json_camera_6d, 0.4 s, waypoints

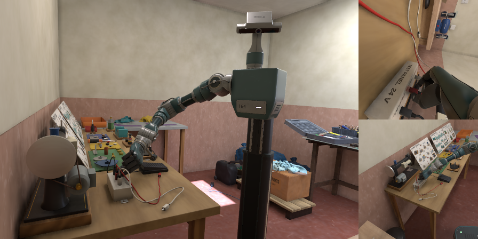R -230 206 847, -73 55 -40, 54 11 -83, 4, tips 17 33 124, 17 58 126, 7 45 62, -10 43 56, -22 42 51. Base. Camera 1203, 4 -99 -12
{"arm": {"position": [-0.230, 0.206, 0.847], "rotation": [0.414, 0.829, 0.376, 0.541, 0.108, -0.834], "gripper": 0.004, "thumb": [0.017, 0.033, 0.124], "index": [0.017, 0.058, 0.126], "middle": [0.007, 0.045, 0.062], "ring": [-0.010, 0.043, 0.056], "little": [-0.022, 0.042, 0.051]}, "base": [0.000, 0.000, 0.000]}

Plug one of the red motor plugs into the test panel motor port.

{"arm": {"position": [-0.229, 0.208, 0.847], "rotation": [0.415, 0.828, 0.376, 0.541, 0.107, -0.834], "gripper": 0.011, "thumb": [0.017, 0.027, 0.124], "index": [0.016, 0.066, 0.126], "middle": [0.007, 0.045, 0.064], "ring": [-0.010, 0.043, 0.057], "little": [-0.022, 0.041, 0.051]}, "base": [0.000, 0.000, 0.000]}
